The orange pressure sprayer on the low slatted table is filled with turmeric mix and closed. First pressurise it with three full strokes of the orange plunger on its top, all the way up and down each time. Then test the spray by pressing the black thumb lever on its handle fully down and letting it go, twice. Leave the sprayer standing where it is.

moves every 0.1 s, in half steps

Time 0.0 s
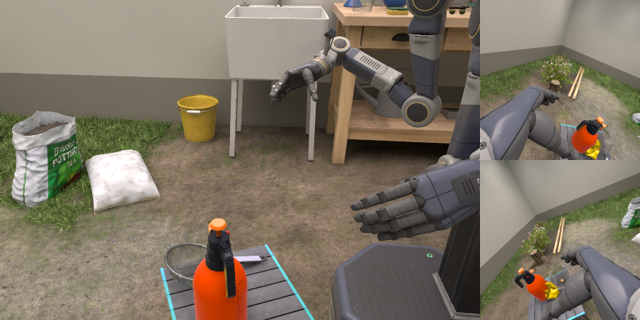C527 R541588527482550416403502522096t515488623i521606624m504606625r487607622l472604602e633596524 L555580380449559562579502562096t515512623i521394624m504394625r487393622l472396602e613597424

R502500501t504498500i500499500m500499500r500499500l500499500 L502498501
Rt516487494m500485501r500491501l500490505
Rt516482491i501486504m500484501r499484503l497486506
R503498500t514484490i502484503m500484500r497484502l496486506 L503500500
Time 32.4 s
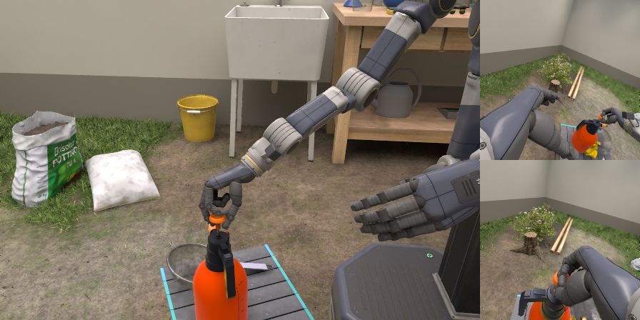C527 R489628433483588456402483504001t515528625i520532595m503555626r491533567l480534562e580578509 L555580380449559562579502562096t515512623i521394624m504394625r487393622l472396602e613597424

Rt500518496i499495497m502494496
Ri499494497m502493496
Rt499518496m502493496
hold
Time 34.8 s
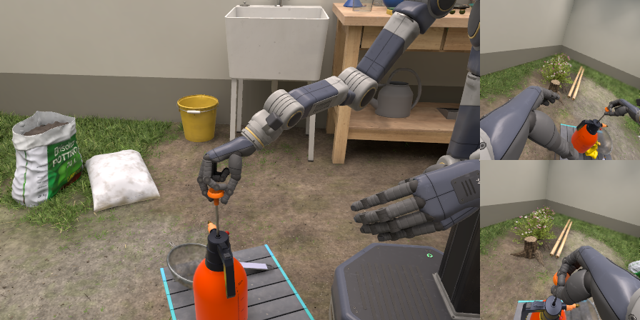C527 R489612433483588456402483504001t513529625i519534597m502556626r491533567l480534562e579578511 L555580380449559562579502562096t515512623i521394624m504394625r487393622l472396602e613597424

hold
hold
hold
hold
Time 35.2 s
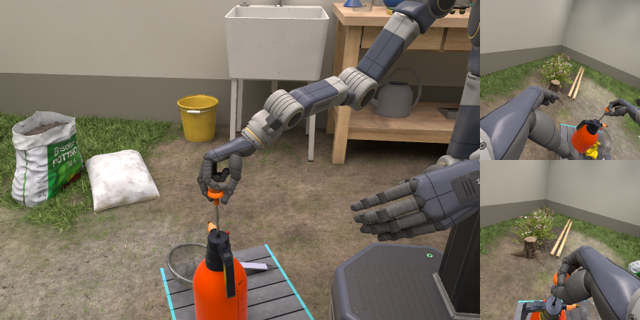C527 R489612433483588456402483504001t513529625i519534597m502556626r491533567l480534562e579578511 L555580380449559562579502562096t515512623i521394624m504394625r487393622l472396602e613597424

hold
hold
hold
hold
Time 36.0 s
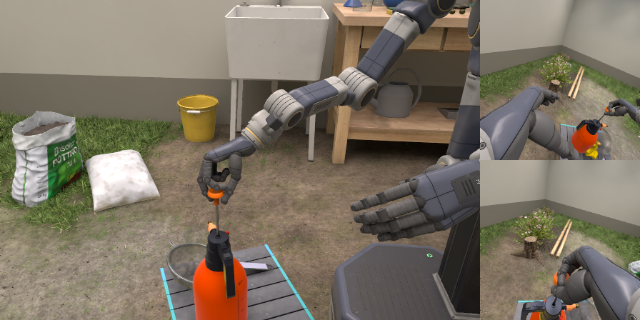C527 R489612433483588456402483504001t513529625i519534597m502556626r491533567l480534562e579578511 L555580380449559563579502562096t515512623i521394624m504394625r487393622l472396602e613597424

R502512501
R502532501
R505562504t503517496i500496498
R505584504i500494498
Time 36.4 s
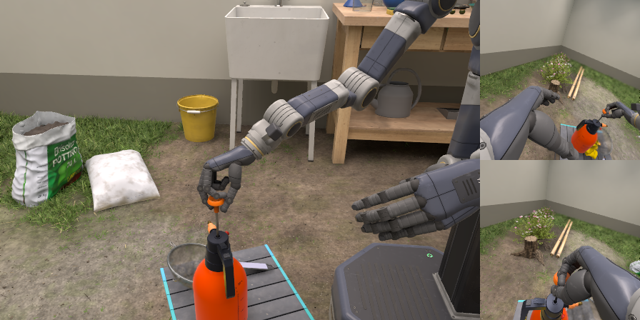C527 R488619432482588456402482504001t514529625i520533596m502555625r491533567l480534562e580578510 L556580380449559562579502562096t515512623i521394624m504394625r487393622l472396602e613597424

R504592505i500493498
R505590504
R505576504t501519495i500493497
R505558504i499493496m501494497
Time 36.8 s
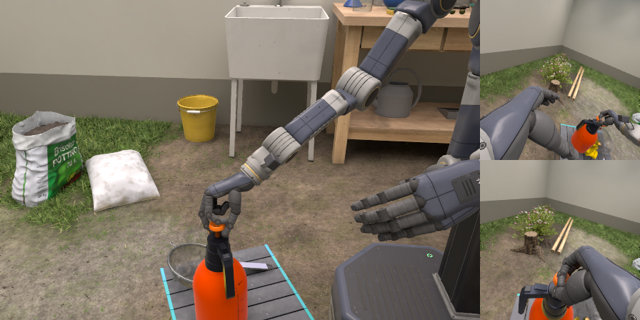C527 R488634432482587455402482504001t514526625i520531595m502553625r491533567l480534562e580577506 L556580380449559562579502562096t515512623i521394624m504394625r487393622l472396602e613597424

R506536505
R511532508t502521495i500501500
R508510509t502521495i500503501
R507482508t501521495i500503502e501510518
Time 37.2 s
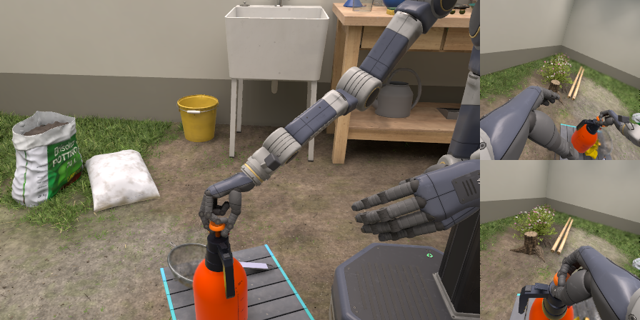C527 R489634433482588456402482504000t514529625i520533595m502555625r491533567l480534562e580577506 L555580380449559563579502562096t515512623i521394624m504394625r487393622l472396602e613597424

R505446504t500517496i500501502m501493497
R503416502i499498502m502491496
R505416504i499495500
R503430502
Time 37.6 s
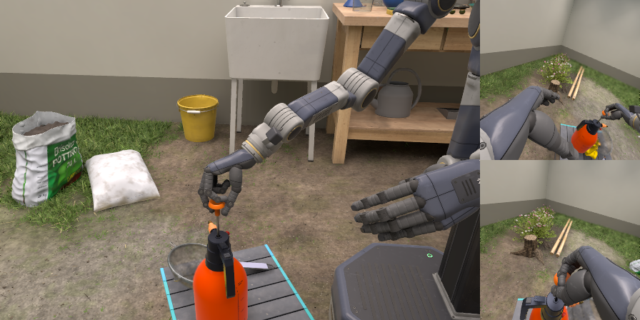C527 R489618433482588456402482504001t513528625i519533596m502556625r491533567l480534562e580578510 L556580380449559562579502562096t515512623i521394624m504394625r487393622l472396602e613597424

R502448501
R502462501
R502480501t503517496i500499499
R502494501
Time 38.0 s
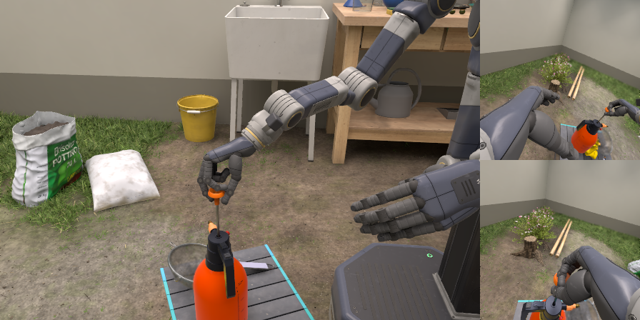C527 R489612433483588456402483504001t513528625i519533596m502556626r491533567l480534562e579578511 L555580380449559563579502562096t515512623i521394624m504394625r487393622l472396602e613597424

R502510501
R503530502
R505560504i500497499
R503582502i501496499
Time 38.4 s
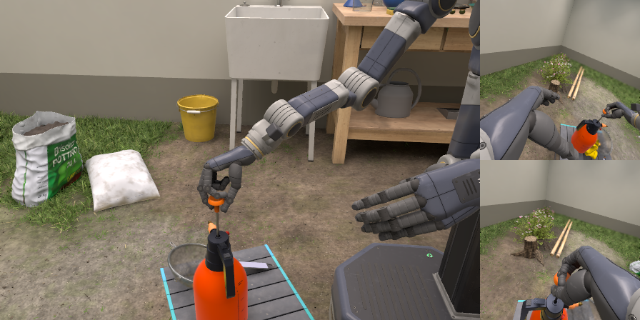C527 R489617432482588456402482504000t514529625i519533595m502555625r491533567l480534562e580578510 L556579380449559562579502562096t515512623i521394624m504394625r487393622l472396602e613597424

R503592502
R503588502i500498500
R505576504i499497500
R505558504t501517496i498496500
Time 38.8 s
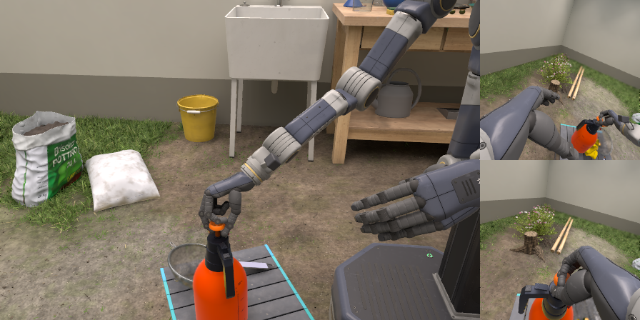C527 R488634432482588455402482504000t514528625i519532595m502554625r491533567l480534562e580577507 L556580380449559562579502562096t515512623i521394624m504394625r487393622l472396602e613597424

R505536504i498495499
Rt501518496
Ri499496500
hold
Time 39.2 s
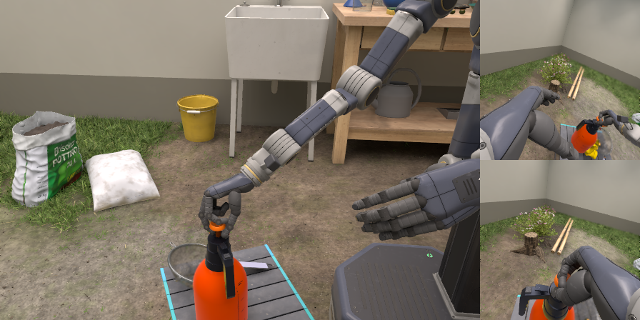C527 R488634432481587455402481504000t513526625i518530593m503552624r491533567l480534562e579576506 L556579380449559562579502562096t515512623i521394624m504394625r487393622l472396602e613597424

hold
hold
hold
hold
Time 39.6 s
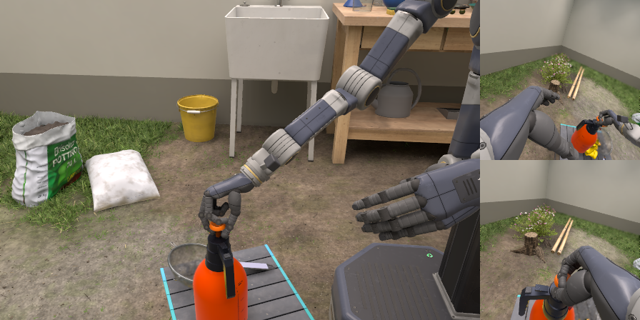C527 R488634432482587455402481504000t512526625i518530593m503552624r491533567l480534562e579576506 L556579380449559562579502562096t515512623i521394624m504394625r487393622l472396602e613597424

hold
hold
hold
Rt502508499i501502503m500504500
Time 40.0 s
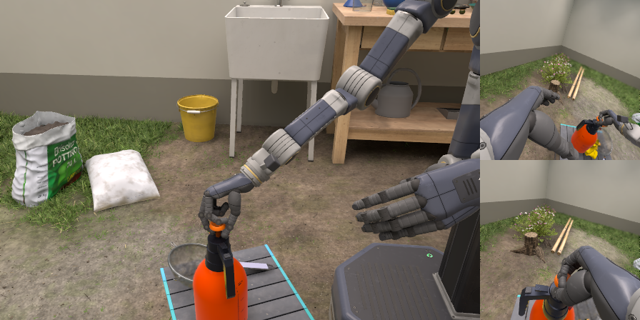C527 R488634432482587455402481504000t512526625i518530593m503552624r491533567l480534562e579576506 L556579380449559562579502562096t515512623i521394624m504394625r487393622l472396602e613597424

Rt503481499i502503505m500508500
Rt507470499i502504507
R508532506t506467498i502505508m500508499
R508532506t500478498i500508510m499508500
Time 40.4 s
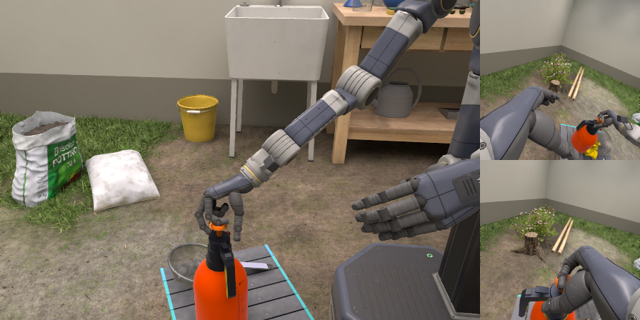C527 R488634432482587455402482504031t519498625i521529592m503561624r491533567l480534562e579576505 L556579380449559562579502562096t515512623i521394624m504394625r487393622l472396602e613597424

Rt496484496i499509510m499510500
Rt495488495m498511501
Rt497492497i499509510m498511501
Rm499510501
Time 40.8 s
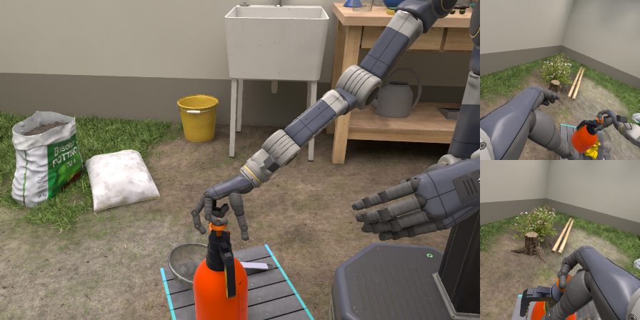C527 R488634431482587455402482504057t514480620i519531591m501574624r491533567l480534562e579575505 L556579380449559562579502562096t515512623i521394624m504394625r487393622l472396602e613597424

Ri500508510
Ri502507510
Ri503506509
hold
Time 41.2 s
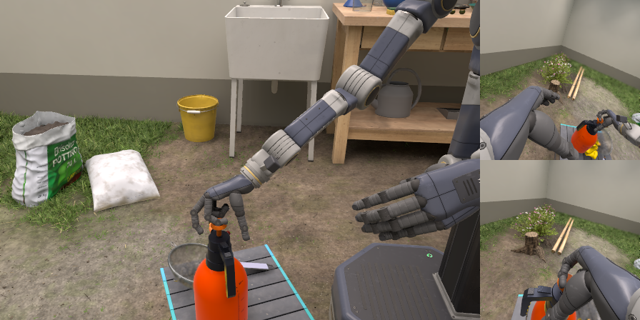C527 R488634431482587455402482504062t514479620i519531591m501580625r491533567l480534562e579575505 L556579380449559562579502562096t515512623i521394624m504394625r487393622l472396602e613597424

Ri502505508
Ri501504507
Ri499503506
Ri498502505
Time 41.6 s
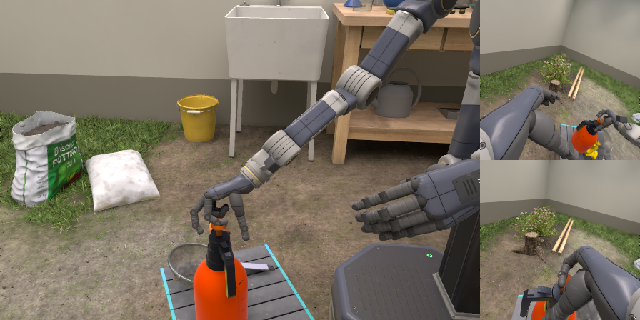C527 R488634431482587455402481504061t514479620i520531591m501580625r491533567l480534562e579575505 L556579380449559562579502562096t515512623i521394624m504394625r487393622l472396602e613597424

Ri498501505
Ri498502505
hold
Ri500504507
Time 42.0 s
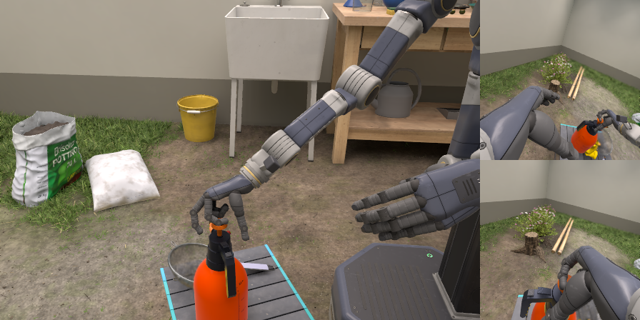C527 R488634431482587455402482504061t514479619i518530590m501580625r491533567l480534562e579575505 L556579380449559562579502562096t515512623i521394624m504394625r487393622l472396602e613597424

Ri501505508
Ri502506509r499500501
Ri503508510
Ri502508510
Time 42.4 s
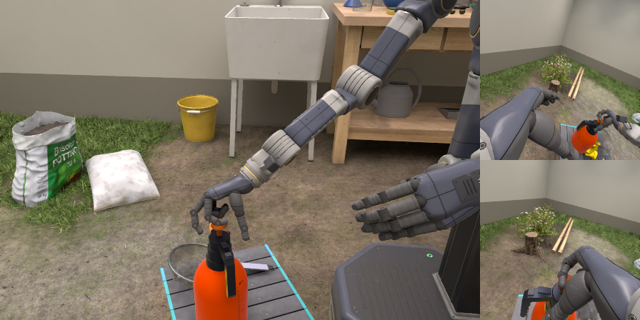C527 R488634431482587455402482504061t514479619i520531592m501580625r490533567l480534562e579575505 L556579380449559562579502562096t515512623i521394624m504394625r487393622l472396602e613597424

Ri501508510
Ri500507509
Ri499505508
Ri498504506
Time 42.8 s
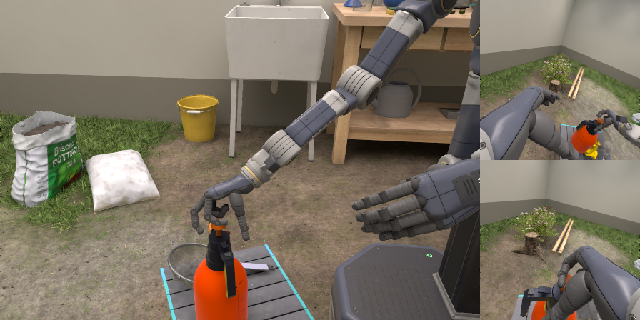C527 R488634431482587455402481504062t514479619i520531593m501580625r490533567l480534562e579575505 L556579380449559562579502562096t515512623i521394624m504394625r487393622l472396602e613597424

Ri498503506r500500499
Ri499502505
R508516513i500501505
R508490513i502501505
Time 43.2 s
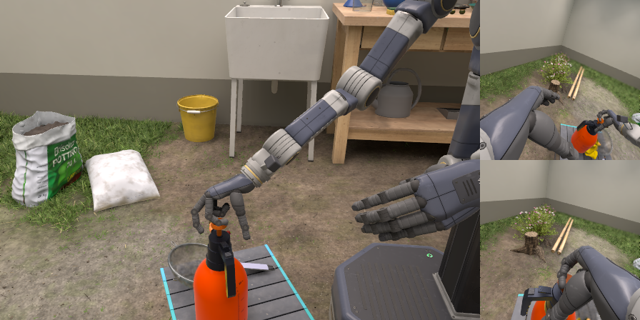C527 R489634432482588456402482504062t514479619i518532596m501580625r491533567l480534562e579576505 L556580380449559563579502562096t515512623i521394624m504394625r487393622l472396602e613597424

R511468506i502501505
R522450491i502500502e507512518
R536456479t501504501i500500498m501501500
R547478468t501506502m502502500
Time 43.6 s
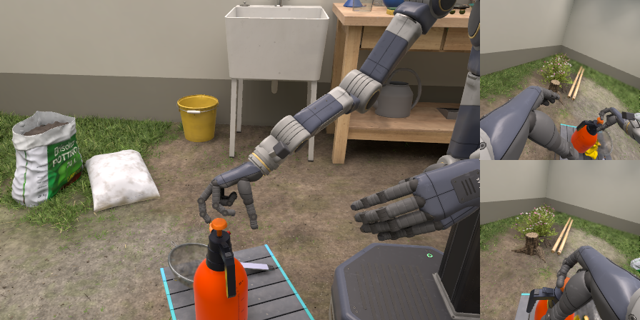C527 R494625429482588456402483504060t514482620i520532597m501581625r491533567l480534562e582579509 L555579380449560562579502562096t515512623i521394624m504394625r487393622l472396602e613597423

R548500464t501506502i499499497m503502500
R545522467t501505502
R534530475
R518528489
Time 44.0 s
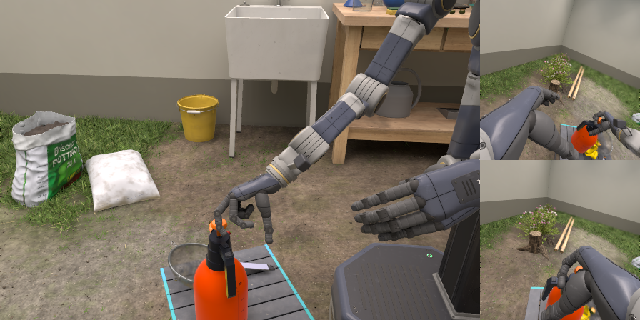C527 R502630422483588456402483504054t515487622i519531595m504582625r491533567l480534562e585581506 L555580380449559562579502562096t515512623i521394624m504394625r487393622l472396602e613597423

R507520498
hold
hold
hold
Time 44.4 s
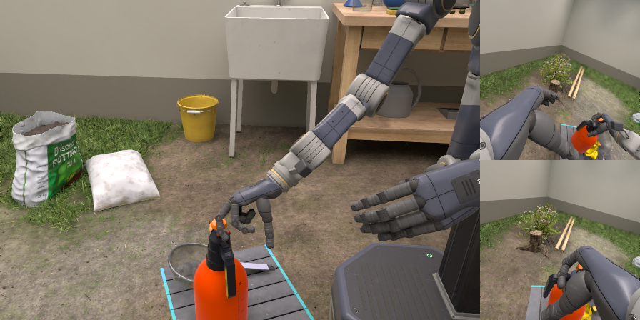C527 R503632422483588456402483504054t515488623i519531595m504583625r491533567l480534562e586581505 L555580380449559562579502562096t515512623i521394624m504394625r487393622l472396602e613597424

hold
hold
hold
hold
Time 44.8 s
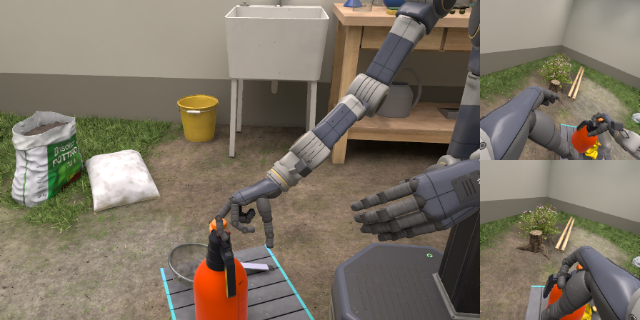C527 R503632422483588456402483504054t515488623i519531595m504583625r491533567l480534562e586581505 L555580380449559562579502562096t515512623i521394624m504394625r487393622l472396602e613597424

hold
hold
hold
hold
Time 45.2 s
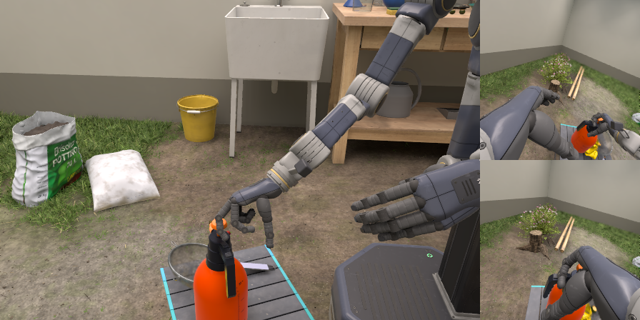C527 R503632422483588456402483504054t515488623i519531595m504583625r491533567l480534562e586581505 L555580380449559562579502562096t515512623i521394624m504394625r487393622l472396602e613597424

hold
R502520504
R504538505
R502538504
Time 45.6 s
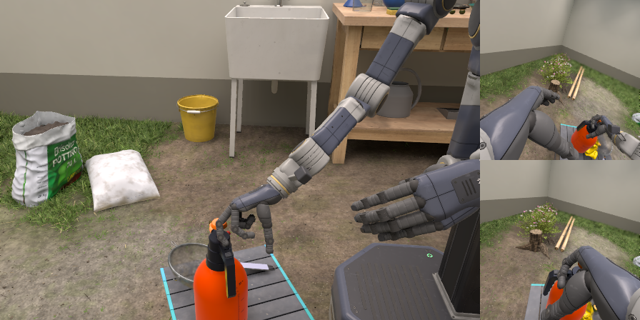C527 R503636422483588456402483504054t515488623i519531595m504582625r491533567l480534562e586580505 L555580380449559562579502562096t515512623i521394624m504394625r487393622l472396602e613597424

R502534504m500501501
R504528505m499503503
Rm498501503
Rm497500503
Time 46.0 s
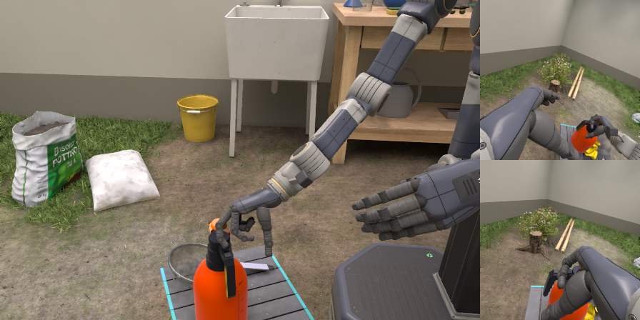C527 R502637422480587455402480504053t515488623i519531595m505581623r491533567l480534562e586580504 L556579380449559562579502562096t515512623i521394624m504394625r487393622l472396602e613597424

R504522505m496499503
R505508506m495499503
R505492506
R502482507m497502502
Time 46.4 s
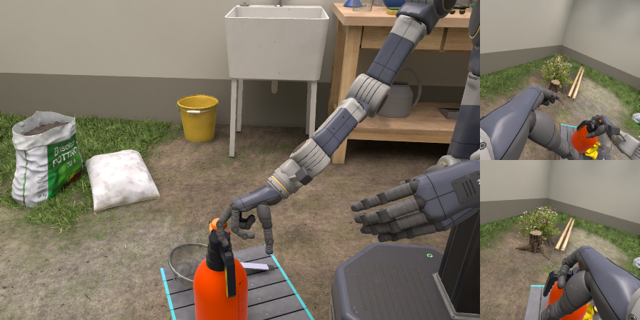C527 R502635422481588456402481504053t515488623i519531595m501581626r491533567l480534562e586581504 L555580380449559563579502562096t515512623i521394624m504394625r487393622l472396602e613597424

R502478504m500504501
R503486502m503505500
R502494501m503501499
R502512501m502499499
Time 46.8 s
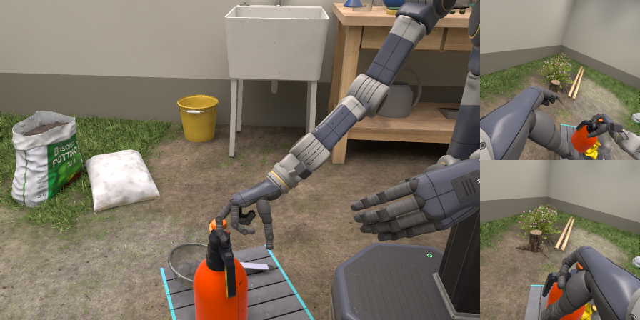C527 R503634423483588456402483504055t515488623i519531595m503585626r491533567l480534562e586581505 L555580380449559562579502562096t515512623i521394624m504394625r487393622l472396602e613597424

R502528501m501498499
R502532501
R503532502m500499500
R505528504
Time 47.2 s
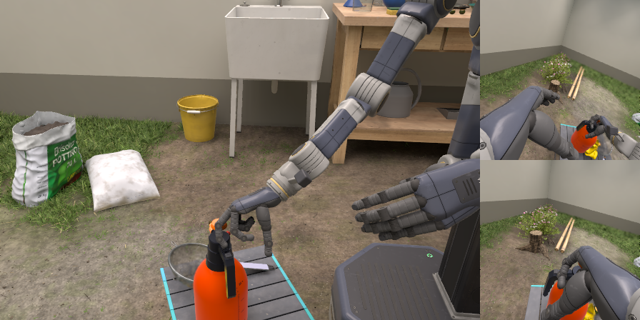C527 R502637422481588456402481504054t515488623i519531595m505583624r491533567l480534562e586580504 L556579380449559562579502562096t515512623i521394624m504394625r487393622l472396602e613597424

Rm498500503
R505524506m496498503
R505522506m495495503
R505508506
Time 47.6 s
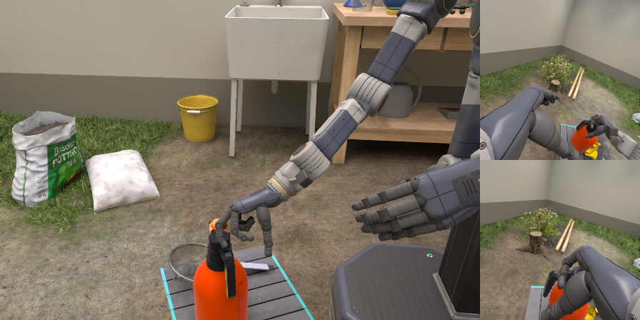C527 R502637422480587456402480504053t515488623i519531595m503582625r491533567l480534562e586580503 L556580380449559562579502562096t515512623i521394624m504394625r487393622l472396602e613597424

R505492506
R504472508m498497502
R504456505m501499501
R503454502m503502499
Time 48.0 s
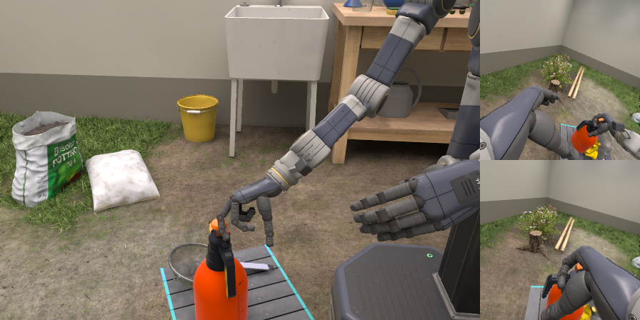C527 R503631423482588456402482504052t515488623i519531595m501579627r491533567l480534562e586581506 L555580380449560563579502562096t515512623i521394624m504394625r487393622l472396602e613597423

R502464501m503503498
R503480500
hold
Rm500501500
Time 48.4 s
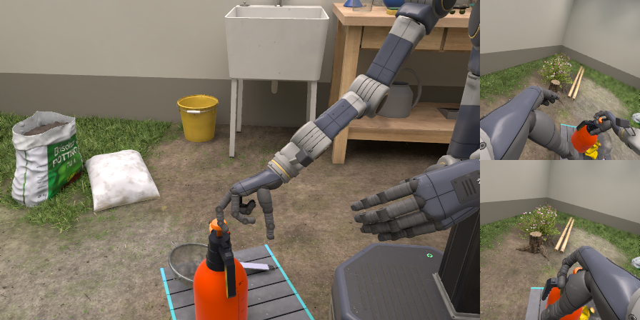C527 R503626423483588456402483504054t515488623i519531595m504582625r491533567l480534562e586582506 L555580380449559562579502562096t515512623i521394624m504394625r487393622l472396602e613597424

hold
hold
hold
R505482506t500512502i502532527m500511500r499510532l501501521
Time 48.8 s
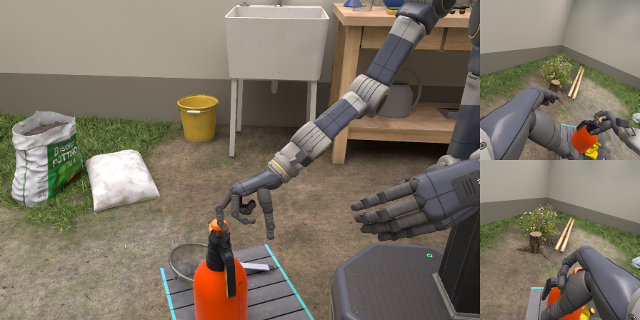C527 R503627423483588456402483504054t515488623i519531595m504583625r491533567l480534562e586582506 L555580380449559562579502562096t515512623i521394624m504394625r487393622l472396602e613597424

R513462512t500503502i502563532m500520500r496554555l496525545e503510520
R527448523t500497500i501566520m500521500r492570547l490565538e511518531
R542442534r498554519l491565515
R550446543i500516496r503526500l496537496
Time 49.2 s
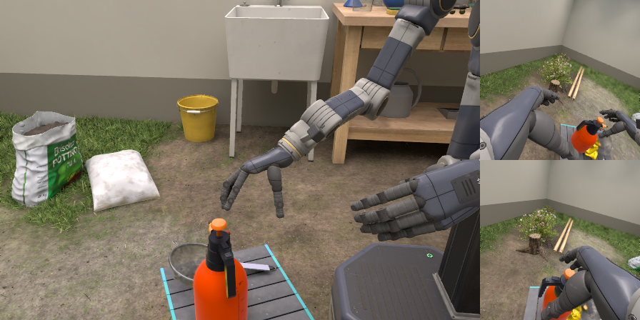C527 R508616427483588456402483504096t515489623i521600626m504605626r485597624l472590609e590586513 L555580380449559563579502562096t515512623i521394624m504394625r487393622l472396602e613597423

R556454548r503510498l501512494
R561464552l501506497
R563472553
R562480554
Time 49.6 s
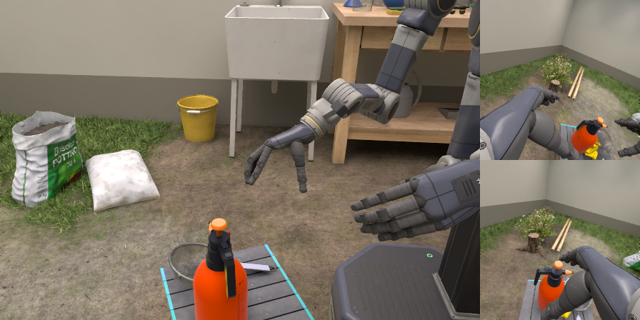C527 R521608438482588456402483504096t515488623i521601626m504607626r488606622l473602603e601592521 L555580380449559563579502562096t515512623i521394624m504394625r487393622l472396602e613597423

R560484550
R545490537
R527496523
R512498511
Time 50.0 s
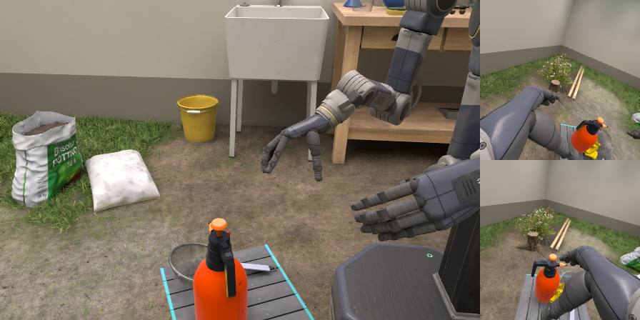C527 R531605447483588456402483504096t515488623i521601626m504607626r488606622l472603603e611595526 L555580380449559563579502562096t515512623i521394624m504394625r487393622l472396602e613597423

hold
R502500501
hold
hold
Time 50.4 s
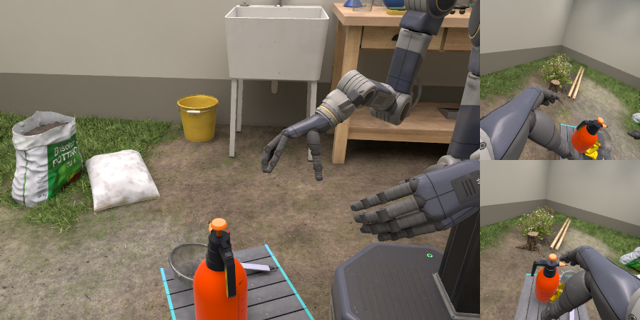C527 R531605447483588456402483504096t515488623i521601626m504607626r488606622l472603603e611596526 L555580380449559563579502562096t515512623i521394624m504394625r487393622l472396602e613597423

hold
hold
R503500500
hold
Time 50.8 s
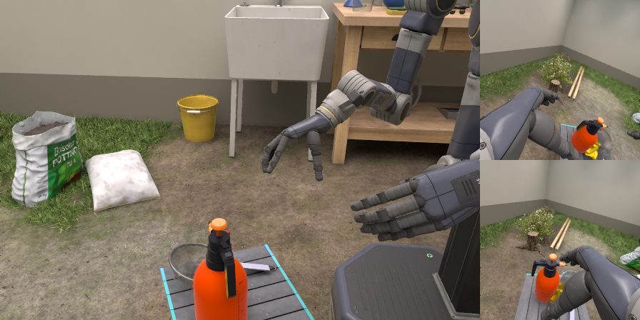C527 R531605447483588456402483504096t515488623i521601626m504607626r488606622l472603603e611596526 L555580380449559562579502562096t515512623i521394624m504394625r487393622l472396602e613597423

hold
R502500501
hold
hold
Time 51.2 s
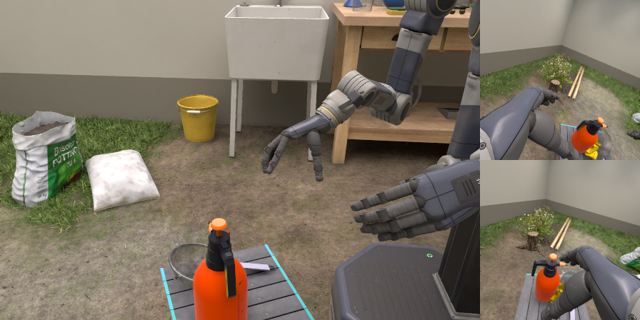C527 R531606447483588456402483504096t515488623i521601626m504607626r488606622l472603603e611596526 L555580380449559562579502562096t515512623i521394624m504394625r487393622l472396602e613597423

hold
hold
hold
hold
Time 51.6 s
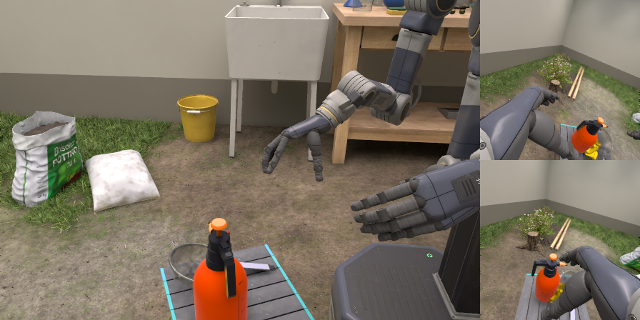C527 R531606447483588456402483504096t515488623i521601626m504607626r488606622l472603603e611596526 L555580380449559562579502562096t515512623i521394624m504394625r487393622l472396602e613597423

hold
hold
hold
hold
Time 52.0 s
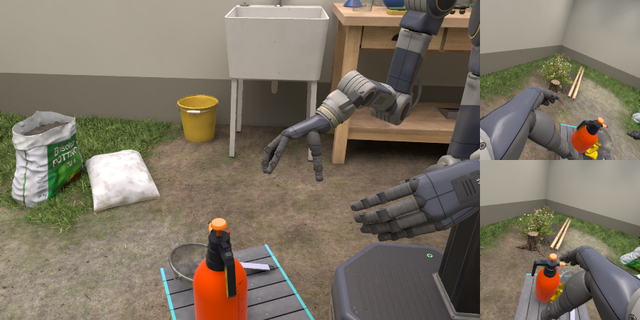C527 R531606447483588456402483504096t515488623i521601626m504607626r488606622l472603603e611596526 L555580380449559562579502562096t515512623i521394624m504394625r487393622l472396602e613597423

hold
hold
hold
hold
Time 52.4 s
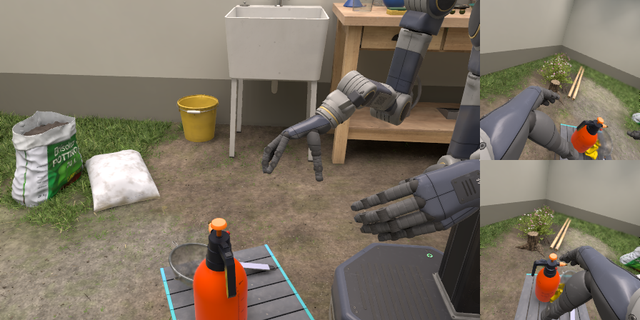C527 R531606447483588456402483504096t515488623i521601626m504607626r488606622l472603603e611596526 L555580380449559562579502562096t515512623i521394624m504394625r487393622l472396602e613597423

hold
hold
hold
hold
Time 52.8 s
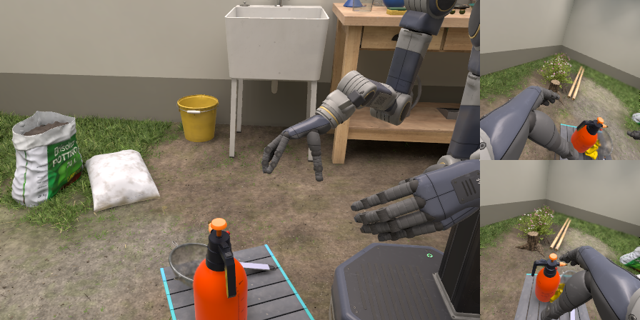C527 R531606447483588456402483504096t515488623i521601626m504607626r488606622l472603603e611596526 L555580380449559562579502562096t515512623i521394624m504394625r487393622l472396602e613597423

hold
hold
hold
hold
